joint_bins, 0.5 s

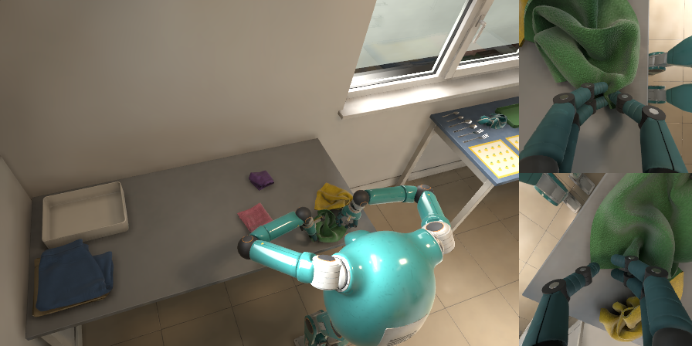R joints 62 47 -65 121 66 -88 37, 351 -100 44, 5 7 -100, 70 71 9, 15, tips 0 -17 145, 12 16 146, -12 15 146. L joints 57 53 -66 120 -109 64 -107, 348 68 35, 2 -40 -92, -100 2 -4, 0, tips 0 13 145, 12 -5 145, -12 -2 146. Torso joints 487. Base. Camera -417 714 1567, 60 -26 -76, -32 -95 7

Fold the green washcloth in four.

121 123 123 126 113 130 143 32 128 128 128 128 128 128 128 128 128 128 128 128 128 128 128 128 0 128 128 128 128 128 128 128 128 128 128 128 128 128
